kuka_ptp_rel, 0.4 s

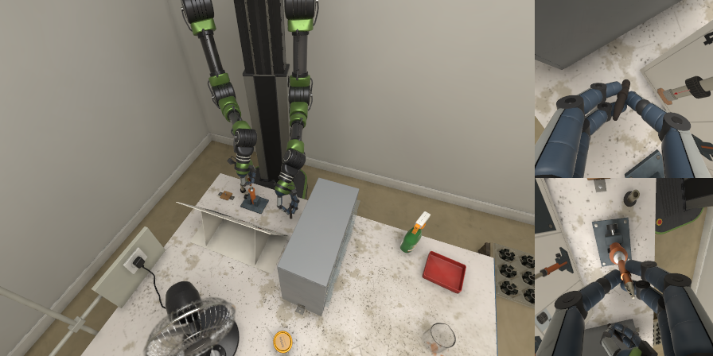R joints -33 20 75 -23 -74 -130, 542 45 965, -16 4 -99, -95 25 17, 0, tips 0 -10 145, 12 10 147, -12 2 144. L joints 3 7 73 38 -38 95, 624 238 884, 40 21 -89, 62 -78 9, 0, tips 0 9 146, 12 -11 147, -12 -3 144. Torso joints 804. Base. Camera 1328 386 1915, -64 -21 -74, -20 97 -10

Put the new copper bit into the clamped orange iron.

R: PTP_REL {A1 0.00, A2 0.16, A3 -1.32, A4 -0.12, A5 0.92, A6 0.41}
